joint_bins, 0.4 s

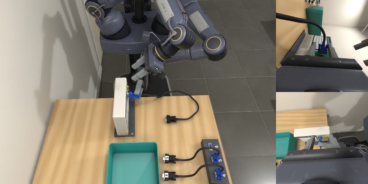R joints -62 73 -60 66 -3 91 112, 493 -64 1040, -7 -71 -70, -100 9 1, 50. L joints 18 96 41 114 155 87 22, 508 -64 906, 94 -33 0, 1 0 100, 40. Torso joints 536. Camera 1044 -85 1632, -61 3 -79, 10 99 -4

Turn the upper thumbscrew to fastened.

128 128 128 128 128 129 128 116 125 124 128 132 132 132 128 92 127
